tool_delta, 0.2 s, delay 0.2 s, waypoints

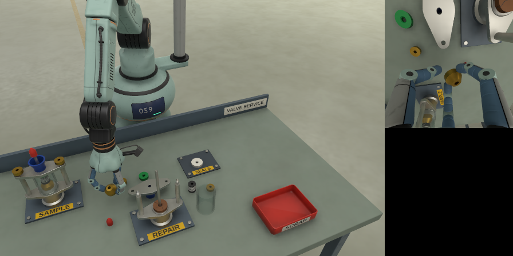R -242 675 586, -1 100 -8, -24 -8 -97, 35, tips 0 -24 144, 24 11 145, -24 11 145. Base. Camera 1566, 0 61 79, 100 0 0

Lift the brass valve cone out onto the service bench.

R486495544506500500486t500500500i495500499m506499498 B499500500
